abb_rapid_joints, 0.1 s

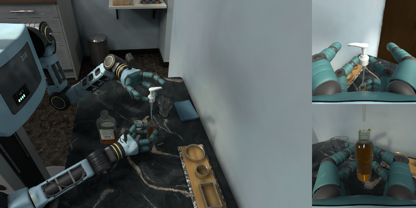R joints 0 19 -34 105 46 -6 59, 513 9 102, 76 64 -3, 65 -76 1, 30, tips 19 -23 131, 19 24 131, -19 24 131, -19 -23 131. L joints 4 -9 -6 126 51 -62 48, 508 17 292, 64 -77 0, -77 -64 0, 90, tips 18 53 131, 19 -53 131, -19 -18 134, -19 17 134. Torso joints 614. Base. Camera 520 -533 717, 1 76 -65, 100 1 3
T_ROB_R: MoveAbsJ [0.2,18.9,-34.4,104.7,46.1,-6.4,59.0], vmax, fine, tool0;
T_ROB_R: g_MoveTo 30.2;
T_ROB_R: Set_thumb [18.6,-22.7,130.8];
T_ROB_R: Set_index [18.6,23.7,130.9];
T_ROB_R: Set_middle [-18.6,23.6,130.9];
T_ROB_R: Set_ring [-18.6,-22.9,130.8];
T_ROB_L: MoveAbsJ [4.0,-9.2,-6.1,126.5,50.6,-61.7,47.9], vmax, fine, tool0;
T_ROB_L: g_MoveTo 90.3;
T_ROB_L: Set_thumb [18.2,53.4,130.8];
T_ROB_L: Set_index [18.6,-53.2,131.2];
T_ROB_L: Set_middle [-18.6,-17.8,134.4];
T_ROB_L: Set_ring [-18.6,17.0,134.2];
Set_torso [613.7];
Set_base [0.0,0.0,0.0];

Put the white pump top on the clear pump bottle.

T_ROB_R: MoveAbsJ [0.1,18.9,-34.4,104.7,46.0,-6.4,59.0], vmax, fine, tool0;
T_ROB_R: g_MoveTo 15.3;
T_ROB_R: Set_thumb [18.6,-5.9,124.8];
T_ROB_R: Set_index [18.6,-1.1,120.9];
T_ROB_R: Set_middle [-18.6,-0.2,121.4];
T_ROB_R: Set_ring [-18.6,0.3,121.6];
T_ROB_L: MoveAbsJ [2.0,-9.1,-6.4,126.5,51.2,-59.9,45.8], vmax, fine, tool0;
T_ROB_L: Set_index [18.6,-53.7,131.1];
T_ROB_L: Set_middle [-18.6,-2.1,129.1];
T_ROB_L: Set_ring [-18.6,1.6,129.2];
Set_base [-0.2,0.0,0.0];
